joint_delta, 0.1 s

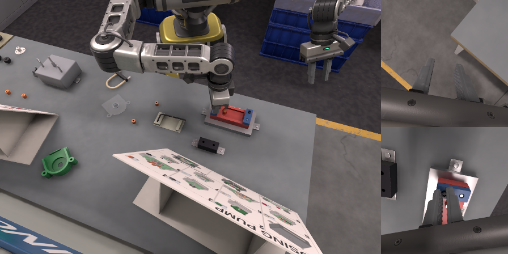R joints 93 15 -89 91 -87 92 170, 431 -3 65, 0 0 -100, -100 6 0, 8. L joints 69 81 -57 130 -108 91 44, 395 346 101, 40 14 -90, 0 -99 -16, 34. Torso joints 292. Base. Camera 838 -137 673, -50 6 -86, 16 99 -2

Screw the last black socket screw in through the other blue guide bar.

R500500500500500500507492 B500500500
